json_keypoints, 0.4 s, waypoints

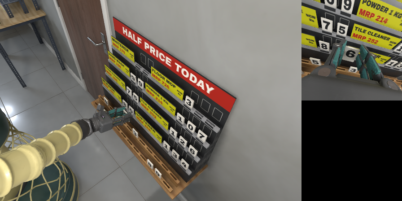R 705 223 205, 62 72 -32, 75 -66 0, 39. Base. Camera 939 -358 989, -11 66 -74, 99 17 -1
{"arm": {"points": [630.8, 137.5, 243.5, 683.2, 242.7, 205.4, 727.6, 204.0, 205.2]}, "base": [0.0, 0.0, 0.000]}

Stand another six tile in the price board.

{"arm": {"points": [746.7, 92.9, 313.2, 803.1, 197.7, 284.1, 840.9, 165.0, 282.4]}}
